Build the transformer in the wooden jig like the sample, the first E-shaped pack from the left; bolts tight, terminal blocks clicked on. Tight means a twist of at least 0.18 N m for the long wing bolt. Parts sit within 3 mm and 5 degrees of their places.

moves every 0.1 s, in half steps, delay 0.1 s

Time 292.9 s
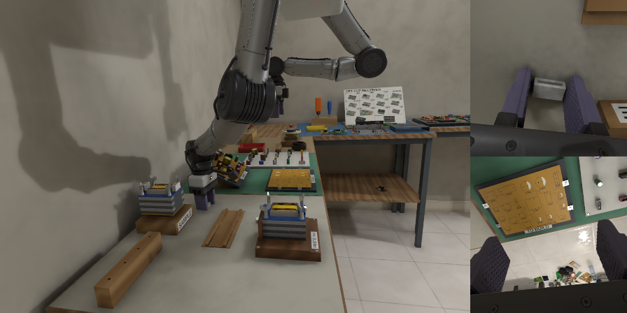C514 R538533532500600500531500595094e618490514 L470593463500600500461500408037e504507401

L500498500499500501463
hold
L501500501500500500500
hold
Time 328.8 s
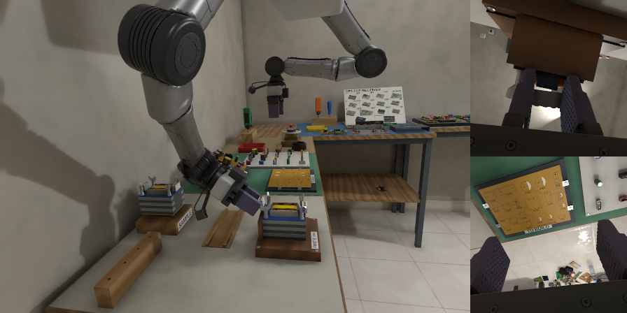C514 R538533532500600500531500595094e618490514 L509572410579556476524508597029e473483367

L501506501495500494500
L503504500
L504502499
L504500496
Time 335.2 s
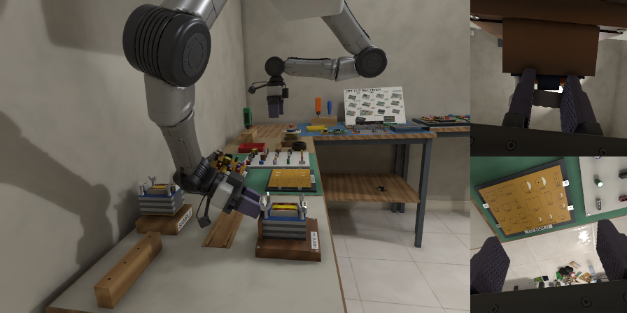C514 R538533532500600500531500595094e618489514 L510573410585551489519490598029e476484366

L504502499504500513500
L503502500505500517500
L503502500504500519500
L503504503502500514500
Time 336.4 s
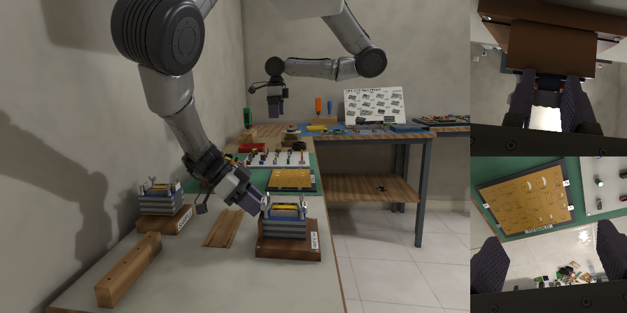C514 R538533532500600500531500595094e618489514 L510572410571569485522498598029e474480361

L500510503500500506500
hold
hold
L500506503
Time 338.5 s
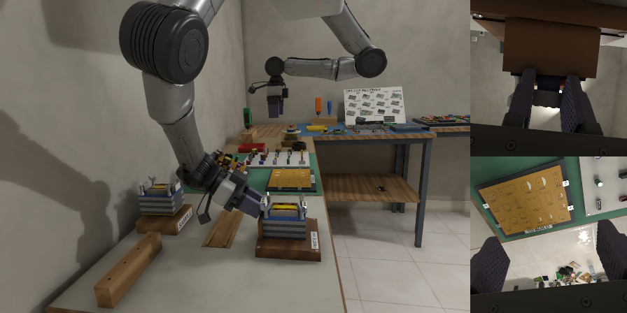C514 R538533532500600500531500595094e618489514 L511573410582556487521493598029e475483365

L501500501505498517500
L501500501503498509500
L501500501501500504500
L500500503500500506500
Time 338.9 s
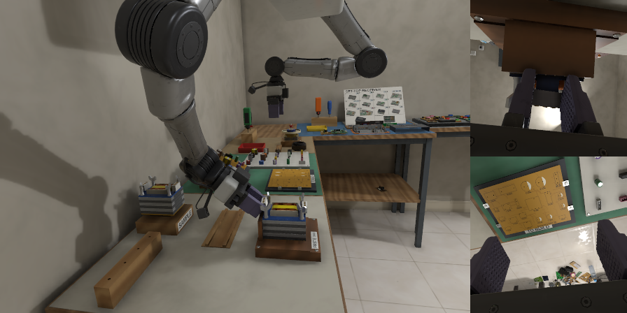C514 R538533532500600500531500595094e618489514 L511573410576564489521493598029e475481362

L500502503495500510500
L499502501492500515500
L500504500492500512500
L500504500496500507500
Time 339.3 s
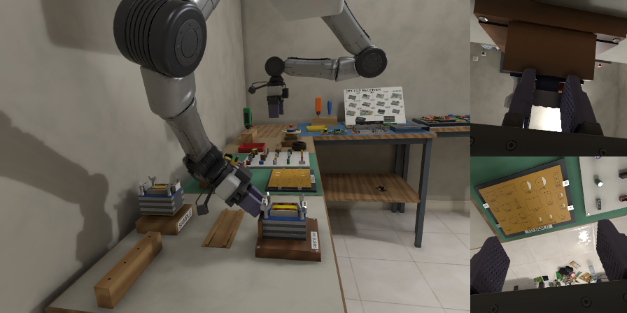C514 R538533532500600500531500595094e618489514 L510573410570570486522498598029e475481362

L500504500497500503500
hold
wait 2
L500502500
L500506500
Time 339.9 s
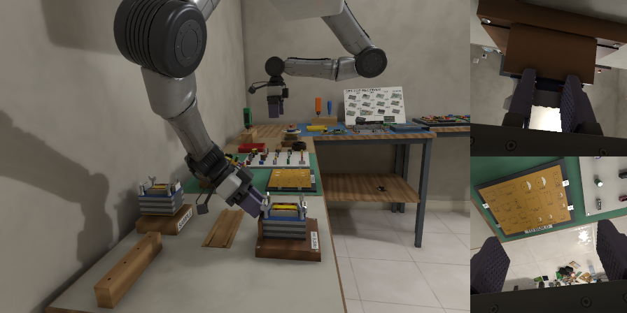C514 R538533532500600500531500595094e618489514 L511574410569571485522500598029e475481362

L501508501
L503508500
L503510500
L504510502
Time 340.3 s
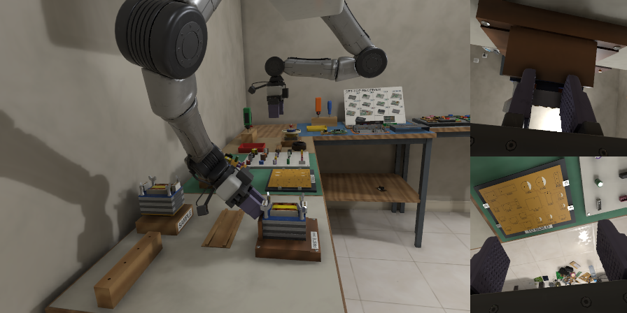C514 R538533532500600500531500595094e618489514 L511575410569570485522500598029e475481362

hold
hold
L503508500
L501504501
L501500501
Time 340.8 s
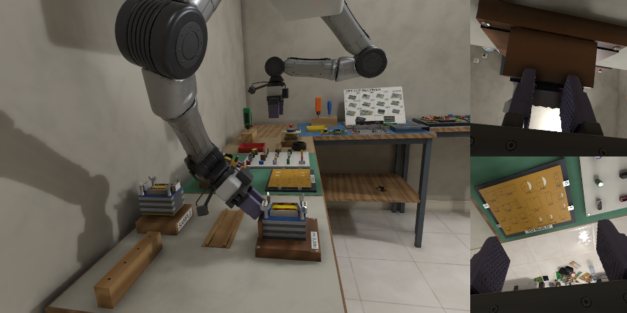C514 R538533532500600500531500595094e618489514 L510575410570570485522500598029e475482362

L501498501
L501496501
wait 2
L501498501
L501500501501500499510
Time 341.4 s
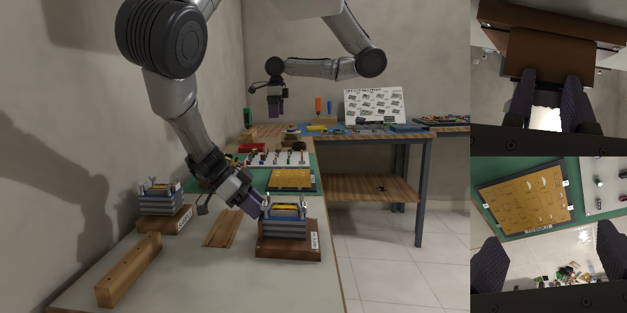C514 R538533532500600500531500595094e618490514 L510575410569571485522500598029e475481362

L501500501501500499505
hold
hold
hold
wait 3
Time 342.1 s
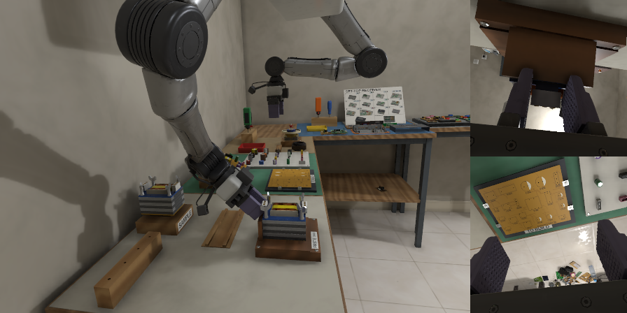C514 R538533532500600500531500595094e618489514 L511575410569571485522499598034e475481362

L487488504
L476474506499500501540
L474462505501500507540
L483458502504500516540e483466475
L494458500506500530540
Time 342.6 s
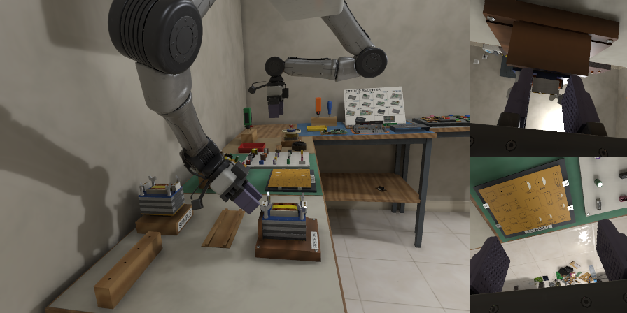C514 R538533532500600500531500595094e618489514 L507571411569571485522500598034e473479360

L497460500508500544540
L501462499512500551540
L501462499514500556540
L499462501514500556534
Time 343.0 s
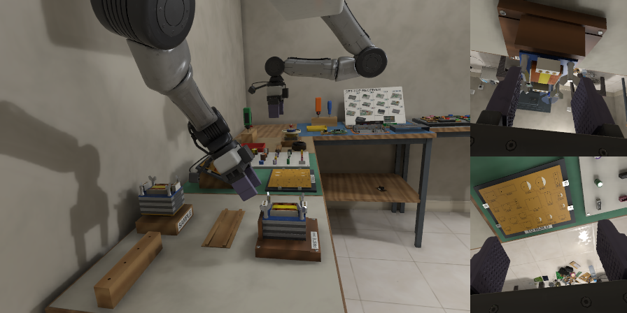C514 R538533532500600500531500595094e618489514 L506562411545589490522500598060e473471352

L496462501514500556500
L496468501511500547500
L497474500509500536500
L497486503505500520500
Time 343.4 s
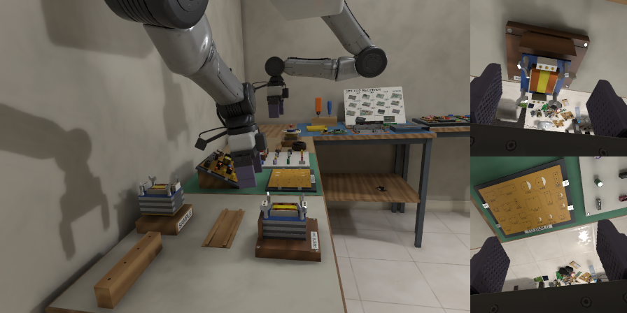C514 R538533532500600500531500595094e618489514 L506554411509600498522500598094e479468344

L497496500503500509500
hold
hold
L500500500
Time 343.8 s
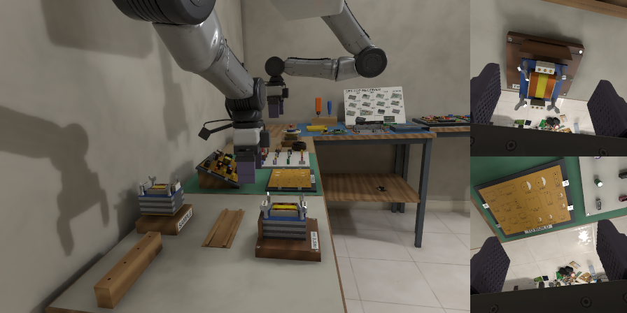C514 R538533532500600500531500595094e618489514 L505552411500600501522500598094e481468342

hold
hold
hold
hold
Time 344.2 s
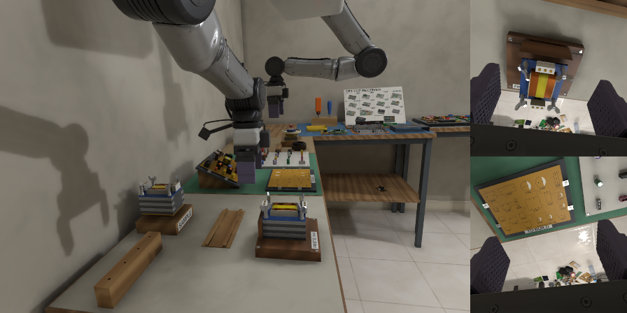C514 R538533532500600500531500595094e618489514 L505552411500600500522500598094e481468342

hold
hold
hold
hold
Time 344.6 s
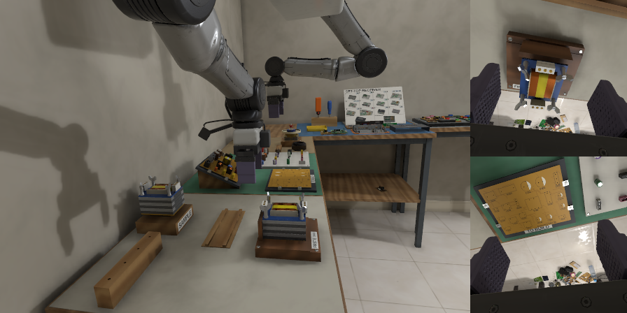C514 R538533532500600500531500595094e618489514 L505552411500600500522500598094e481468342

done
